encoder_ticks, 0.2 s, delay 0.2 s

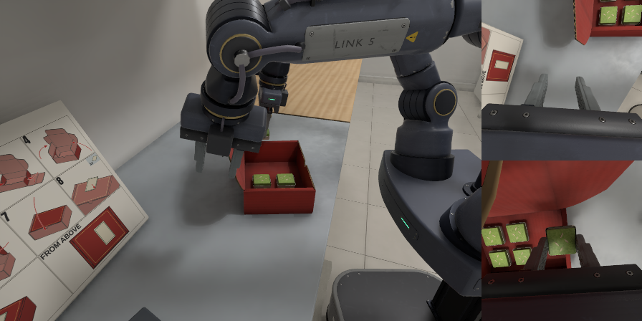R joints -15 30 5 89 -29 61 30, 522 -124 111, 17 -1 -99, 1 -100 1, 42. L joints -17 36 -27 58 15 78 -101, 606 205 203, 19 -30 -94, -98 2 -21, 42. Torso joints 441. Base. Camera 550 616 468, 4 -85 -53, -100 -3 -2
1883,2390,2101,3061,1722,2739,2392,42,1858,2459,1737,2706,2213,2935,897,42,441,0,0,2048

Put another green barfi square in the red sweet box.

1848,2461,2096,3072,1705,2674,2448,40,1858,2458,1737,2706,2213,2935,897,42,441,0,0,2048
